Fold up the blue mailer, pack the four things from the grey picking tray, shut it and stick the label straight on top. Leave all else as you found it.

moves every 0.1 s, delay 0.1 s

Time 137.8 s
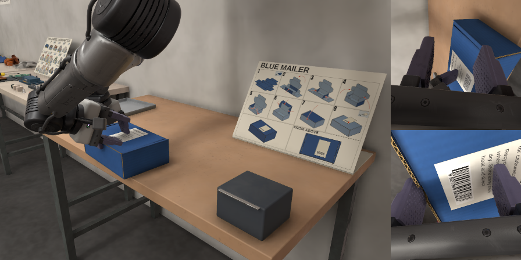C520 R439584461519597517571475566082e460513525 L455565428573542553466591475050e478498368

R513500512
R513500512
R512500511
R507500507
hold
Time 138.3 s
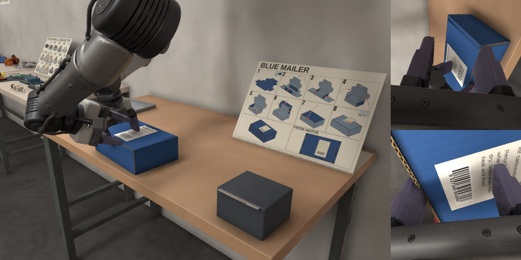C520 R445584468519597517571475566082e464515533 L455565428573542553466591475050e478498368

R500500500 L500500499
hold
R500499500
R497494498
R495488498500499500497
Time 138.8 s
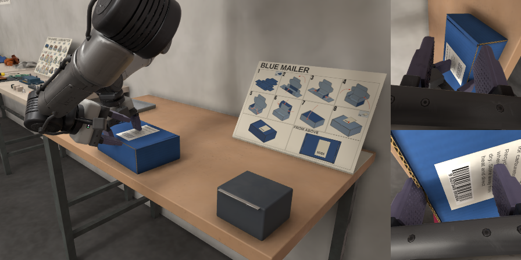C520 R446584468519597517571475566082e465515533 L455565428573542553466591475050e478498368

R501485501497499503500
R510486506494500506494
R519494511492500509500
R520502512491500510496
R517508509492500508500
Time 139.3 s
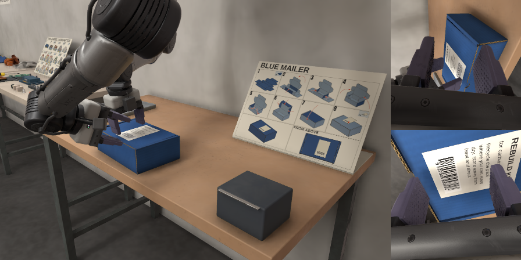C520 R450578471509599508572488568074e468515542 L455565428573542553466591475050e478498368

R511511506495500506500
R504513502
R501512500499500501500
R500508500
hold
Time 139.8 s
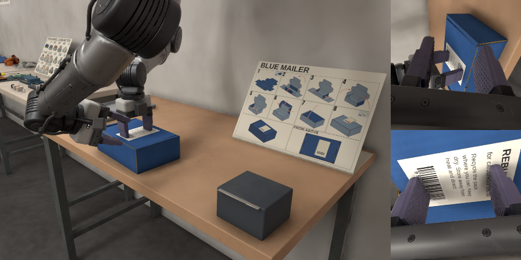C520 R454583473502600502573497568074e473516548 L455565428573542553466591475050e478498368

hold
R499498499500500500460
R498493498500500500460
R498493498499500500460 L500500500
R499496500499500501460
R500499501500500500460
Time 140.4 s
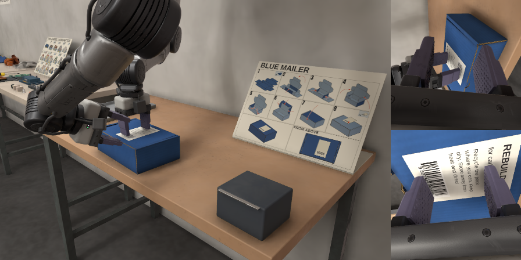C520 R453581472502600502573497568059e473516548 L455565427573542553466591475050e478498368

R500500500500500500468
R499503498
R499506498
R499507498
R498506499
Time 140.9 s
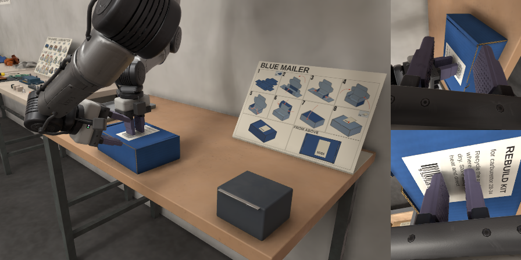C520 R453583472502600502573497568022e473516548 L455565428573542553466591475050e478498368

R498504499
hold
hold
hold
R498482502
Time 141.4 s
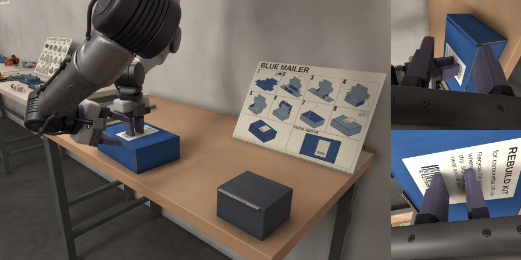C520 R453583471502600502573497568023e472516547 L455565428573542553466591475050e478498369

R497463504500500500512e500498512
R494460508499500500500e499497514
R491472513499500501528
R488481517
R486484519500500501538
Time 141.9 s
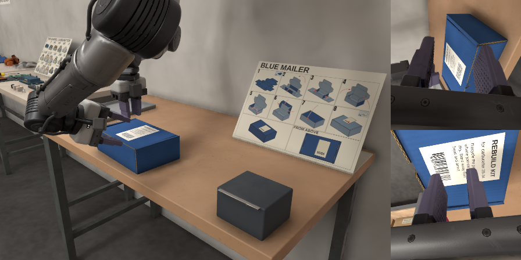C520 R450569475501600501573498568031e472515552 L455565427573542553466591475050e478498369

R486486519
R486486520499500500535
R486486521499500500500
R487487519
R491493512500500501500
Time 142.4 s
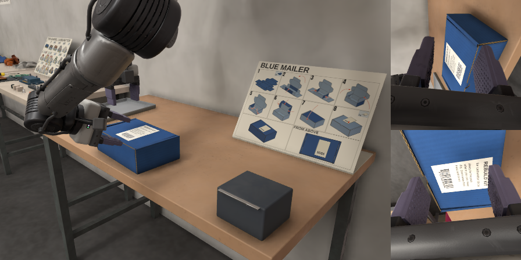C520 R442561486501600500573500568076e468512563 L455565428573542553466591475050e478498368

hold
R500500500
hold
hold
hold
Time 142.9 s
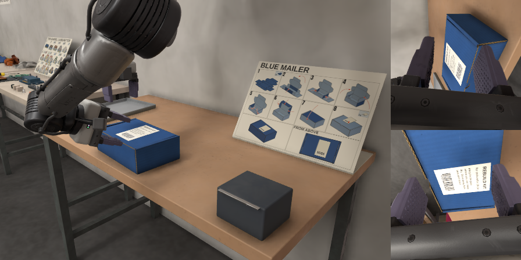C520 R441560488500600500573500568080e467510566 L455565428573542553466591475050e478498369

hold
hold
hold
hold
hold
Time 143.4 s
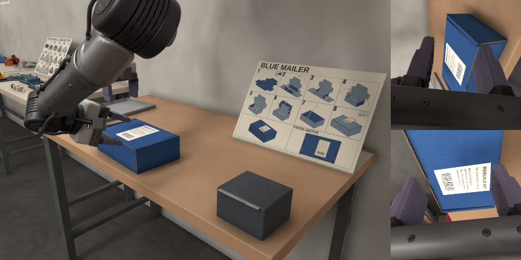C520 R441560488500600500573500568080e467510565 L455565428573542553466591475050e478498369

done
